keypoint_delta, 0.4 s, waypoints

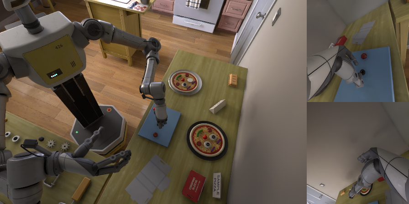R -121 486 172, 66 17 73, 74 -2 -67, 104, tips 9 -10 133, 25 112 135, 7 113 135, -11 113 131. L 37 934 450, 0 100 -2, -21 2 98, 16, tips 16 -28 122, 18 -74 124, 7 -47 80, -11 -43 71. Camera 1831, 0 84 54, 100 0 0

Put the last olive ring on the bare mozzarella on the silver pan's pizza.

R500500500500500499500500499 L501530500499500505501500496t500500501i500500500m499500501r500500499
